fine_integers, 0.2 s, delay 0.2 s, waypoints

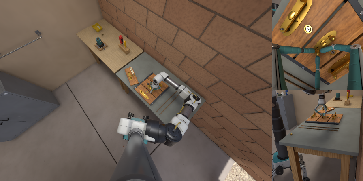R 499 -112 30, 0 0 -100, 93 -37 0, 21, tips 0 -17 167, 15 9 168, -15 9 168. Base. Camera 34 4 1124, 35 8 -93, 21 -98 0
49854,-11210,2951,26030,17576,-23,2130,0,-1678,16702,1480,854,16778,-1502,854,16757,0,0,0

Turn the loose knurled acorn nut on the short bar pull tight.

49887,-11179,2999,13402,28421,-37,1512,0,-1378,16802,1080,604,16778,-1152,704,16757,14,-4,5
